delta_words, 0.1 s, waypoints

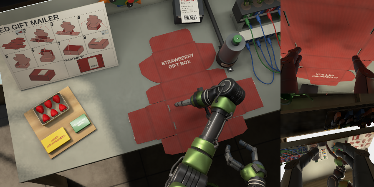R 365 1341 201, -42 31 85, -91 -10 -40, 42, tips 0 -30 146, 12 29 146, -12 29 146. L 216 1324 387, -7 96 26, -96 0 -29, 126, tips 0 75 145, 12 -74 147, -12 -74 147. Base. Camera 2168, 0 95 30, 100 0 0

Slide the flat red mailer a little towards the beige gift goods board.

R right 0 close 1t500500500i500500500m500500500 L down 18 away 3 tipaway 0 B500500500
